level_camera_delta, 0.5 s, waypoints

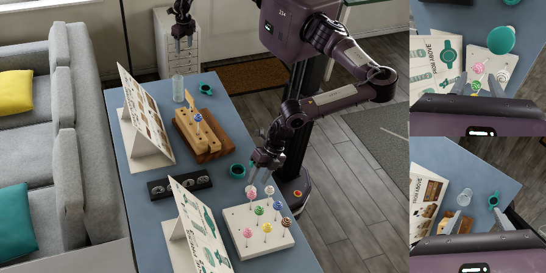R -80 985 1534, 0 100 0, 64 0 77, 70. L 202 1078 842, -30 91 -29, 87 38 30, 46. Base. Camera 1257, 1 71 70, 100 -2 0

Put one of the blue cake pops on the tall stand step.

R500500500500500500500 L483559483498500501500 B500500500
